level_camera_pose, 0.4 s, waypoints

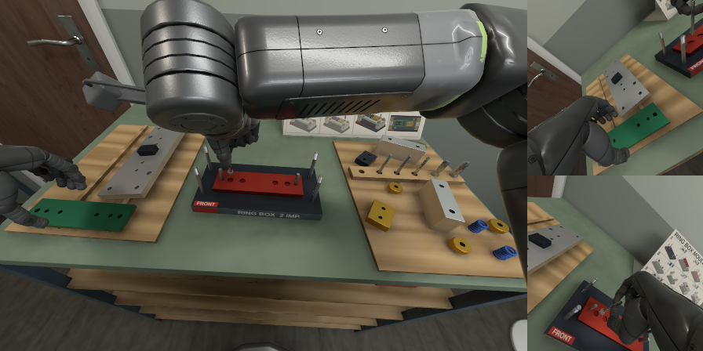R -57 240 274, 1 100 8, 6 -8 99, 0, tips 18 36 106, 19 53 108, 7 45 63, -10 42 56, -22 41 51. L -336 267 186, 1 100 1, -8 1 -100, 60, tips 15 -9 124, 21 -84 125, 4 -84 125, -12 -85 122, -28 -87 109. Base. Head -4 30. Camera 336, 2 73 69, 100 -3 0
R486560319501600508506492599000t500500500i500500500m500500500r500500500l500500500 L416567297501600501492501400060t500500500i500500500m500500500r500500500l500500500 B500500500 E500500

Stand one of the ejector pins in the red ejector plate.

R485564319500600509506491599001t501506497i501495496l501499501 L415568296501600500492501400060l500500501 E501500
